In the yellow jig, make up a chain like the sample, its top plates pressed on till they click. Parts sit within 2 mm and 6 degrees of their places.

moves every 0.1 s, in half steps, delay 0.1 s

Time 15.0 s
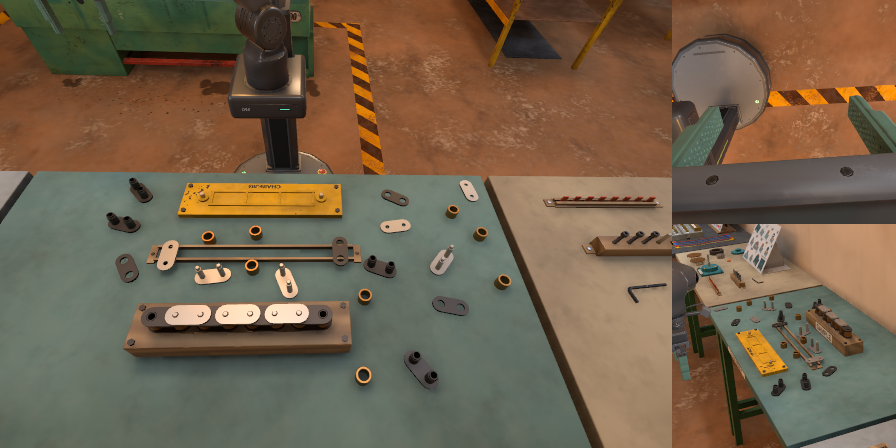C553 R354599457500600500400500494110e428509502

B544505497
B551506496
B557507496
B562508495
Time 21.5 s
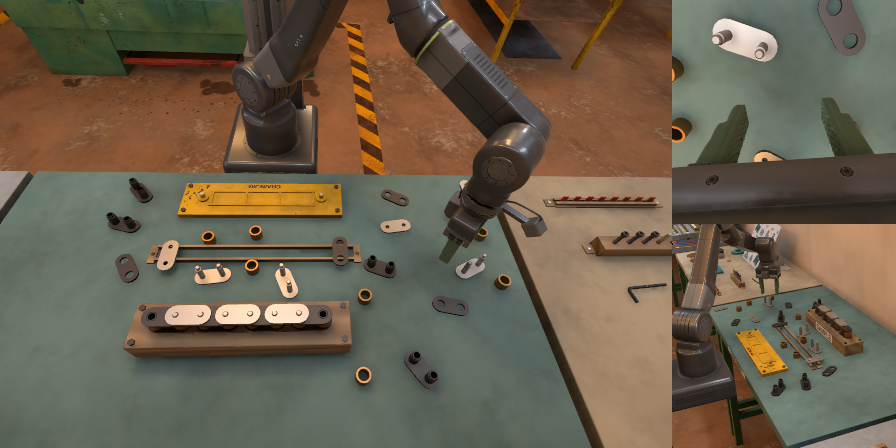C553 R563638336500600500437500423064e513531398

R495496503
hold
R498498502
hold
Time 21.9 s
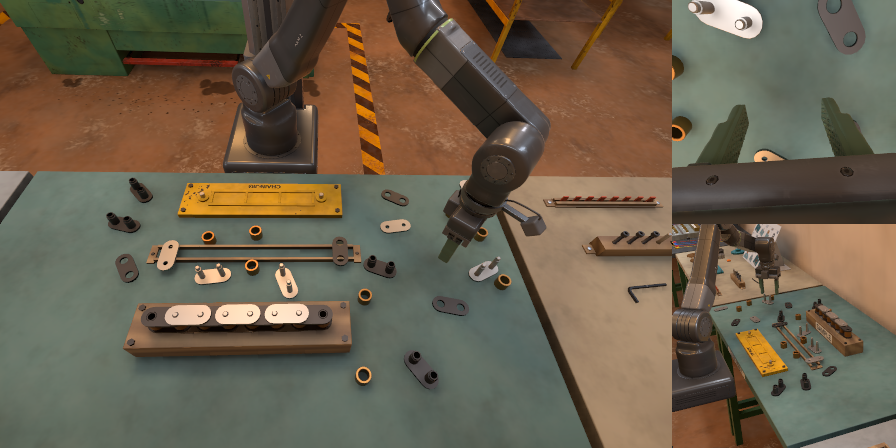C553 R563637336500600500437500423064e513530398

hold
R508500501500504500500
R518502501500510500500
R533506499500518500500
R545510497498526500500
R556512495498530500500
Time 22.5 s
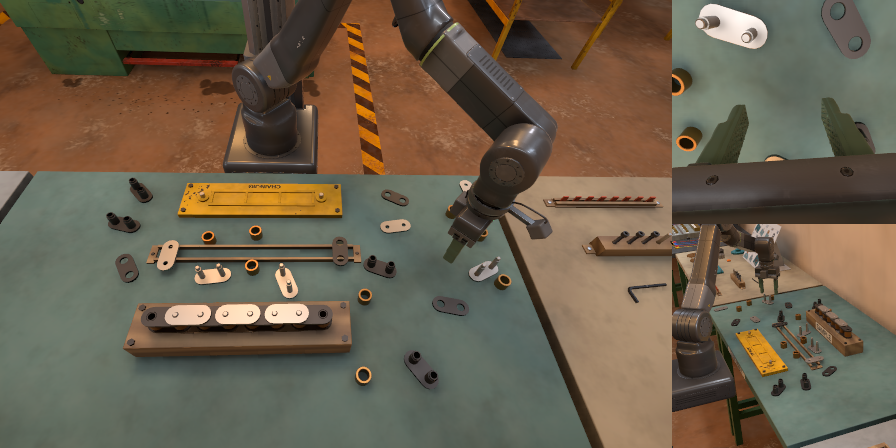C553 R567638336499600500431500428064e515533397

R560512493500532498500
R556512495500530498500
R549510496500528500500
R537506498500520500500
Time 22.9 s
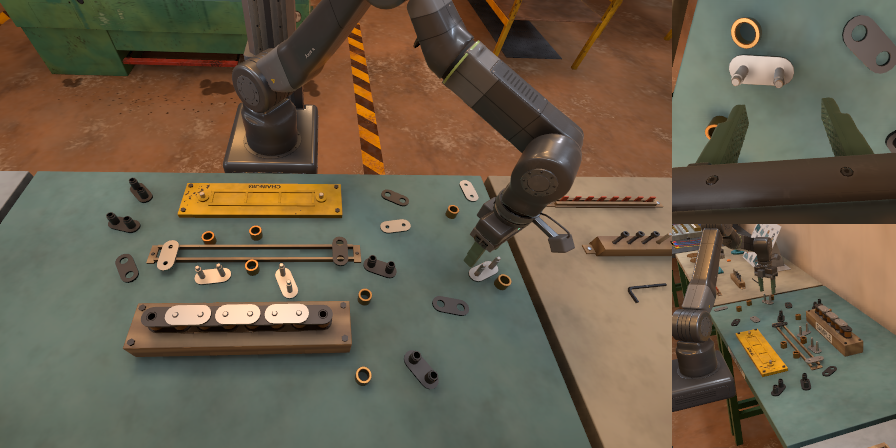C553 R580641335500600500416500445064e523540395

R524504500500514498500
R510502502
hold
R500498500498500500500
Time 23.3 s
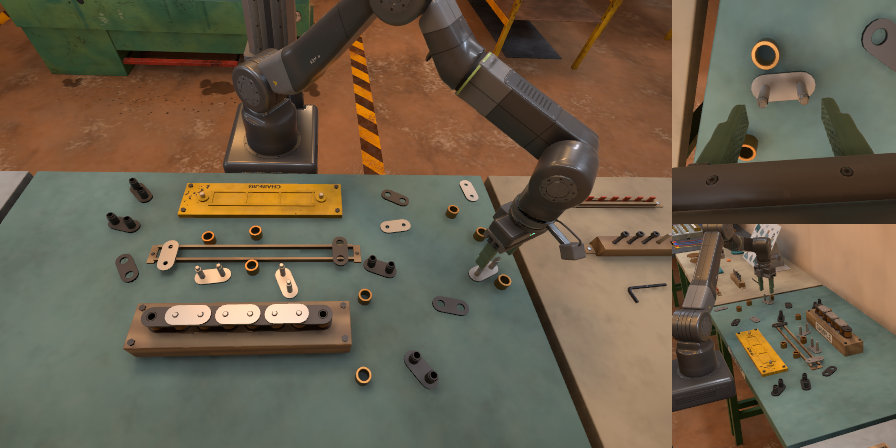C553 R586643334500600500410500455064e527544394

hold
hold
R498510502
R498526502
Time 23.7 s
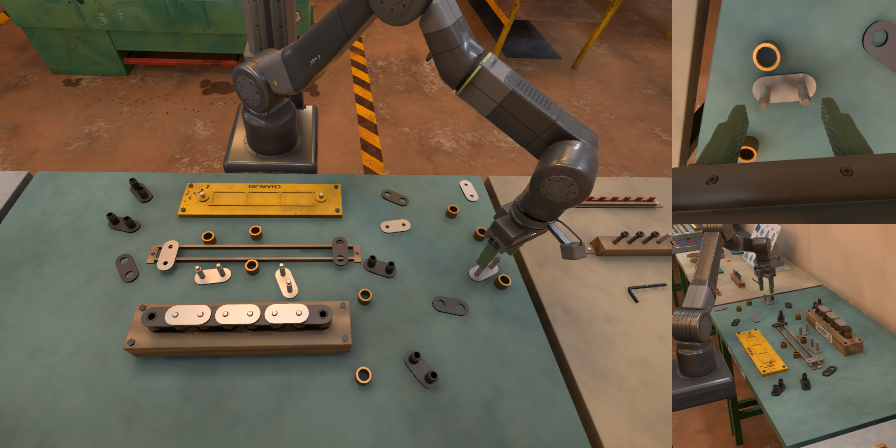C553 R586643334500600500410500456064e527544394

R498538502
R498540502
R498534502
R498524502
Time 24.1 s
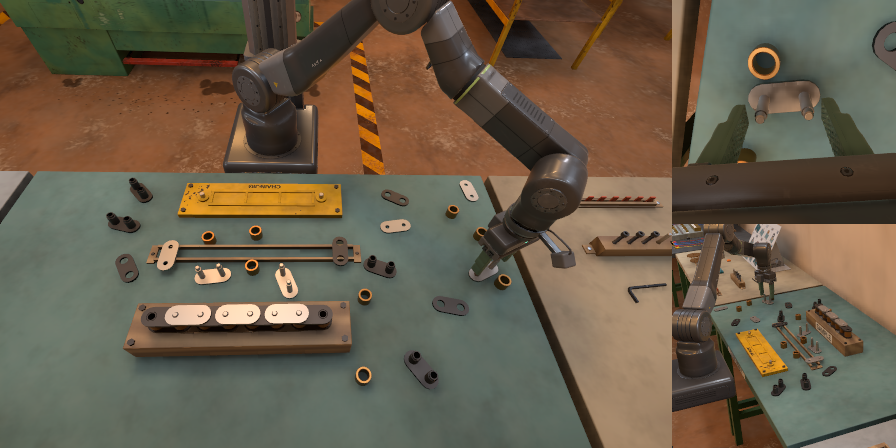C553 R586650334500600500410500455064e529547393

R498512502
hold
hold
R498496502500500500460
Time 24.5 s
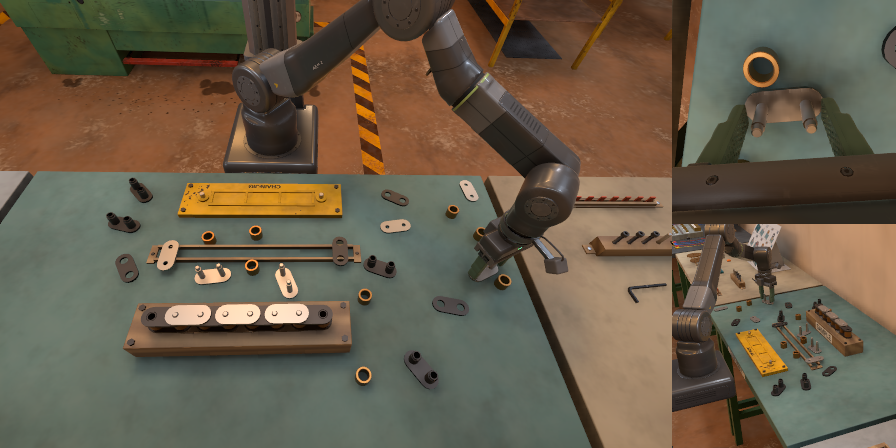C553 R586654334500600500410500455064e530548392

R498496502500500500460
R500498502500500500460
hold
R498498502500500500460
R498498502500500500490
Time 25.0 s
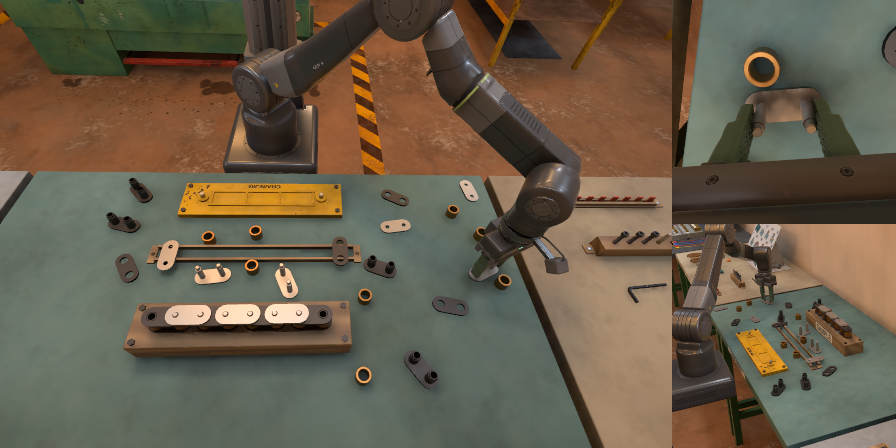C553 R586654334500600500410500455050e530549392

R498498502500500500490
R498498502500500500490
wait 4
R498480502
R498458502
R491430507500504498500
R478414513500508500500
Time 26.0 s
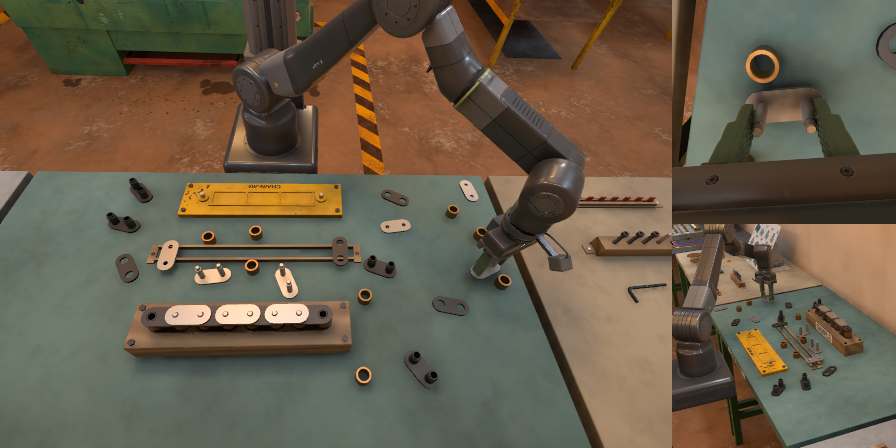C553 R586650334499600500410500455050e529547393

R451420525500508500500
R427442539500510500500
R409466548500512500500
R403486551500512500500
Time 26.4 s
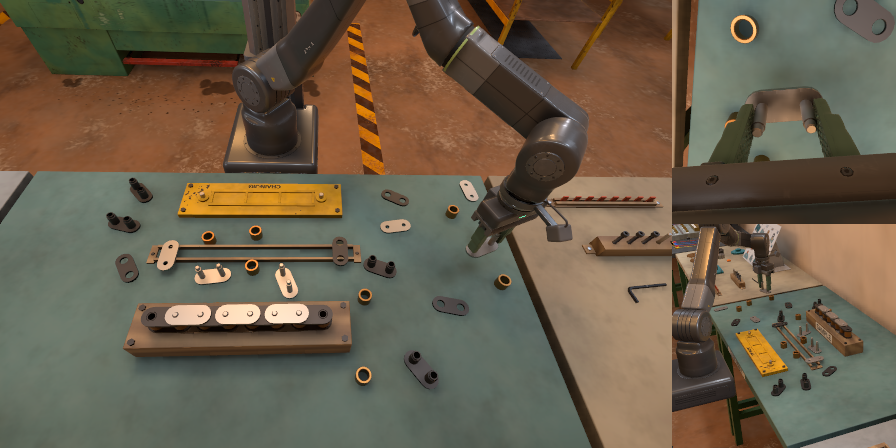C553 R576635339500600500408500461050e519534399

R401496551500514500500
R401498551500514502500
R401496551500514502500
R401498551502516500500
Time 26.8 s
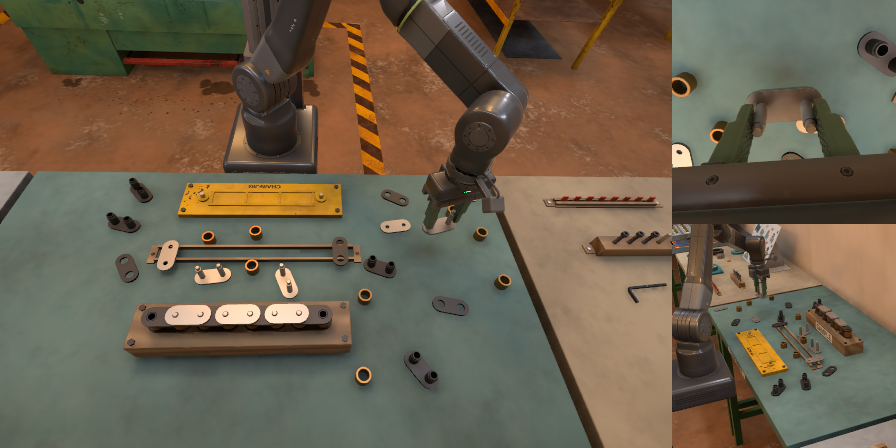C553 R555633350500600500404500471050e505522407

R399498551502516500500
R399498551500514502500
R401496551500514502500
R403498551500516500500
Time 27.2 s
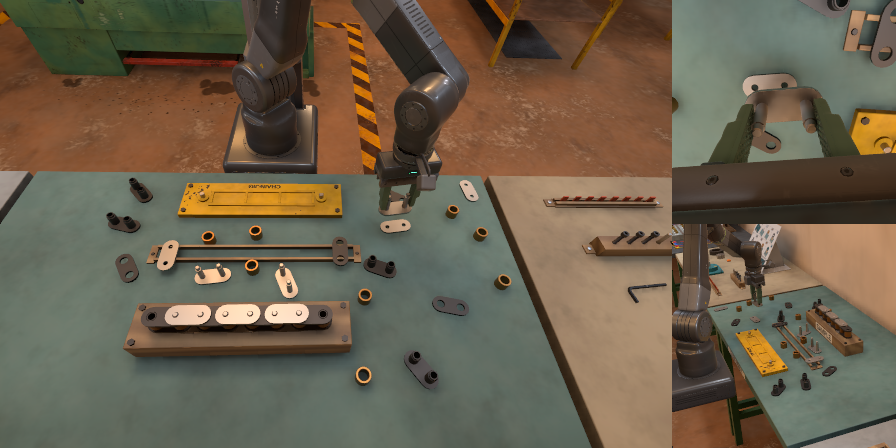C553 R534633361500600500402500482050e490514416

R401498551500516500500
R401502549500514500500
R416522541500512500500
R438544533502510502500
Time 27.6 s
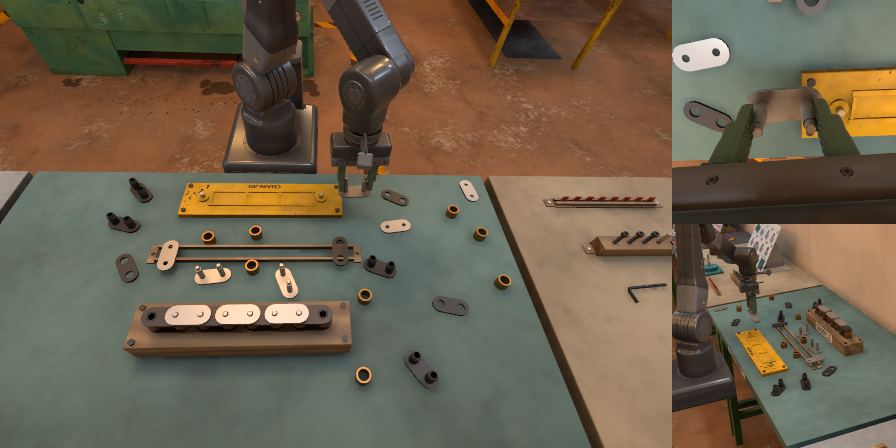C553 R512633371501600500400500493050e476509426

R467550519
R487542506
R498522500
R500506500
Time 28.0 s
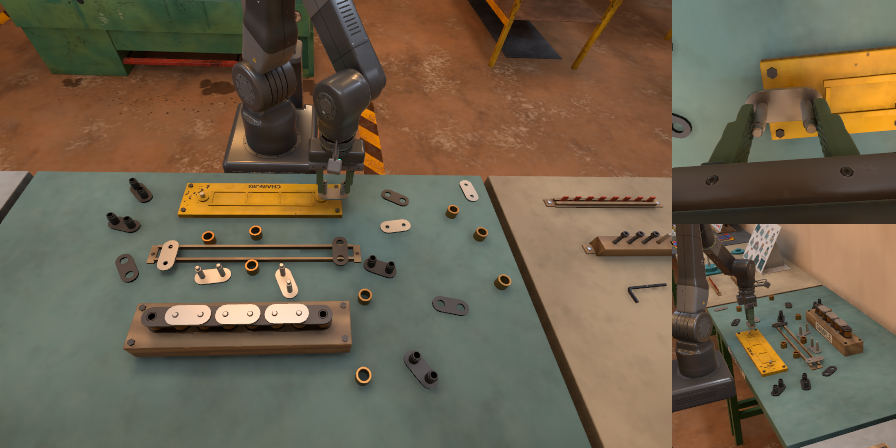C553 R504643376499600500400499498050e478509423

hold
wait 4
R500500498
hold
hold
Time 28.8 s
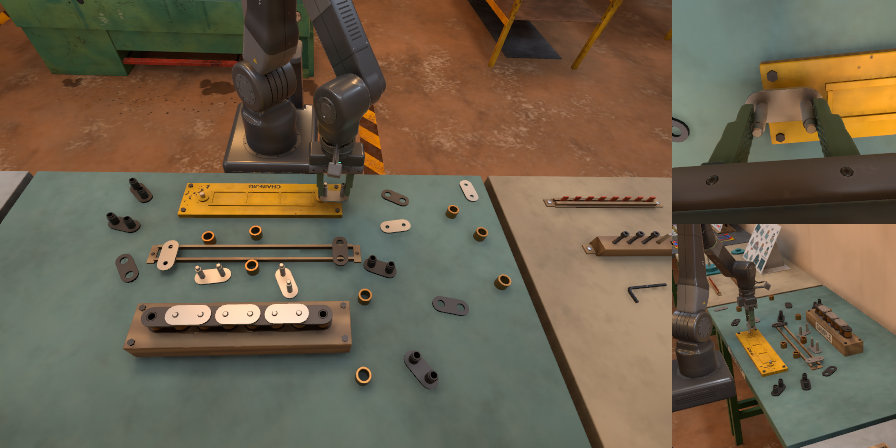C553 R504644376499600500400499498050e479510422

R498498502
hold
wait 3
R486498502
R471498505
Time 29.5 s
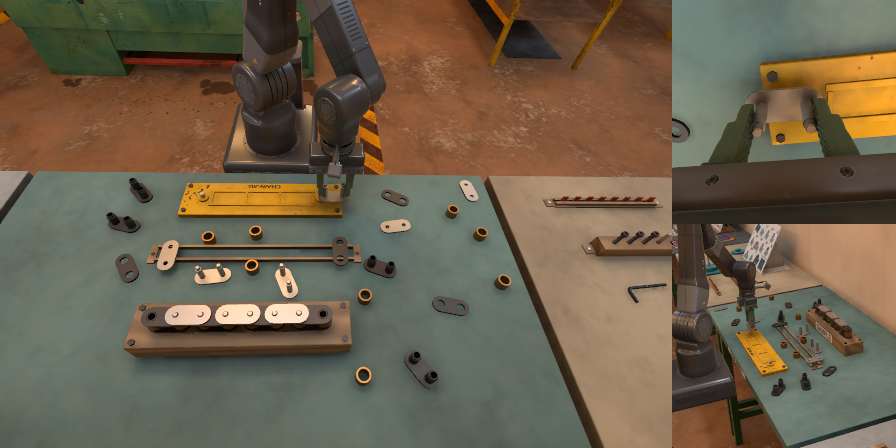C553 R504644376499600500400499497050e479510422

R450498510
R435500512
R427500513
R429500511498498500500
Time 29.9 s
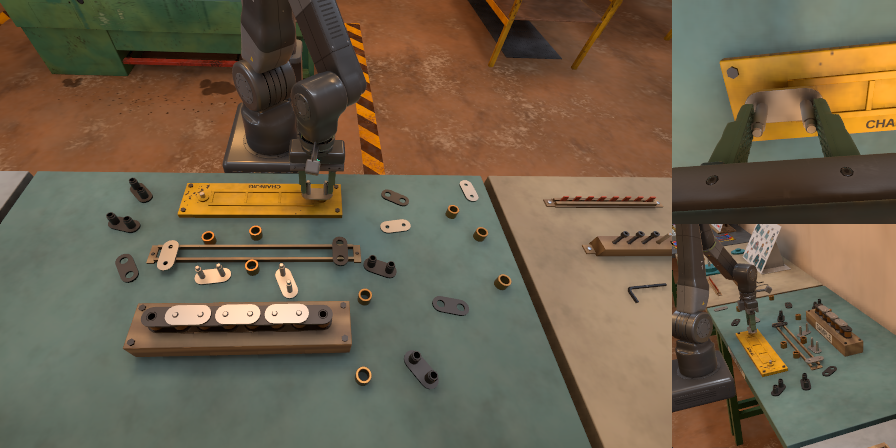C553 R492644378500600500400500497050e474508424

R444498509
R462498508
R481498503
hold
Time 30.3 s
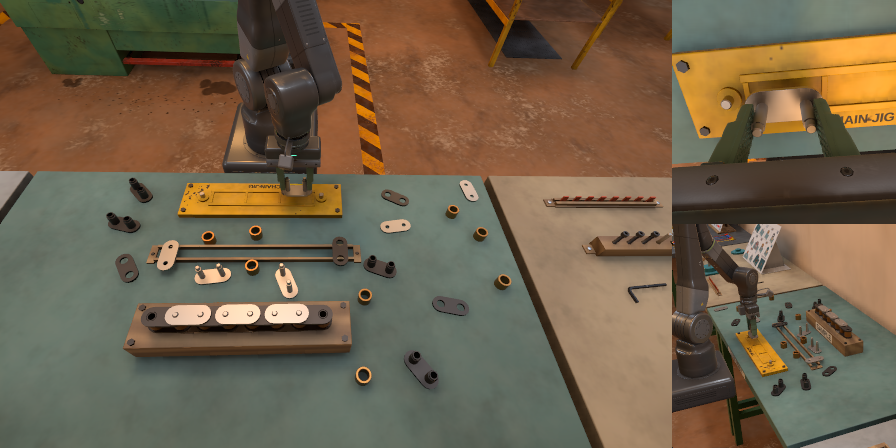C553 R482644380500600499400500497050e469507428

R500500500
hold
hold
hold
R498514500490500500500
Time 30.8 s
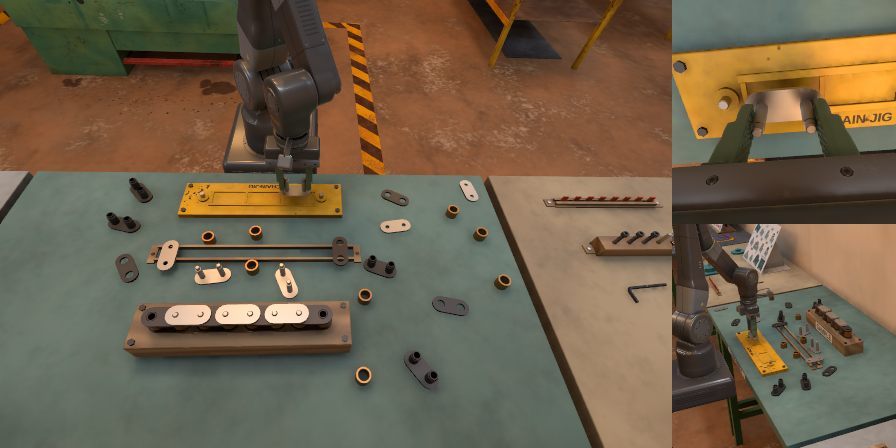C553 R482644380500600499400500497050e469507427

R498528498480500501500
R502526502484500499500
R501514506
hold
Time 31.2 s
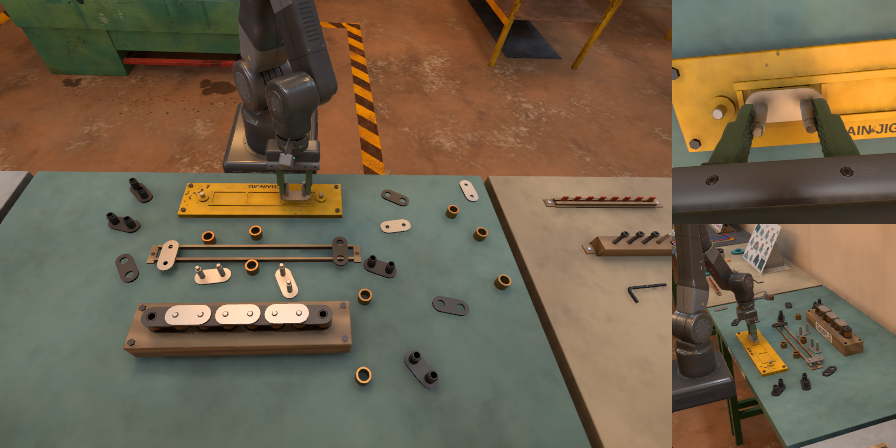C553 R482649379500599490400499497050e471508425

R498502502
R498504500512500500500
R500506500522500502500
R500504500516500501500
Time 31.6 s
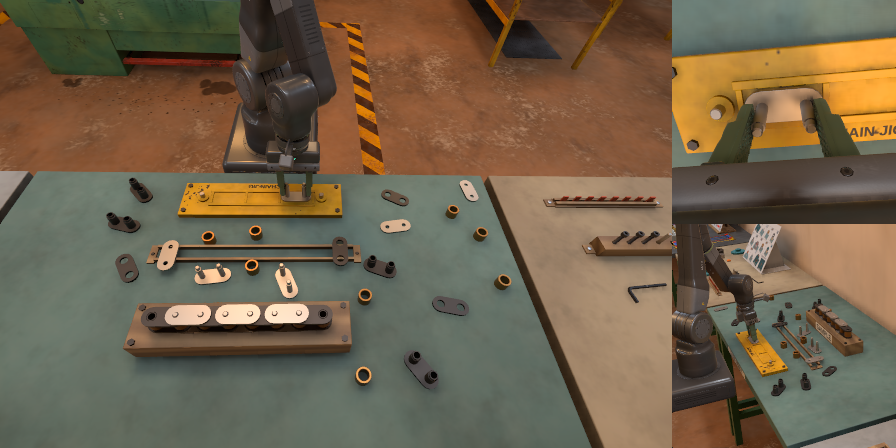C553 R482650380500600493400500496050e472508423

hold
hold
R498500502500500500514
hold
